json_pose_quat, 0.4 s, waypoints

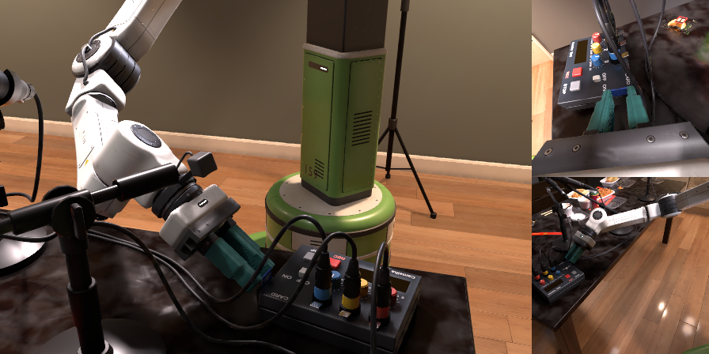R 541 654 54, -44 70 -56, 85 53 0, 23. Camera 796 1132 436, -45 -79 -42, -87 49 0
{"arm": {"position": [0.541, 0.654, 0.054], "rotation": [0.412, -0.427, -0.773, -0.227], "gripper": 0.023}}

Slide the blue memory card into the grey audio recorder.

{"arm": {"position": [0.541, 0.654, 0.053], "rotation": [0.410, -0.430, -0.772, -0.226], "gripper": 0.038}}
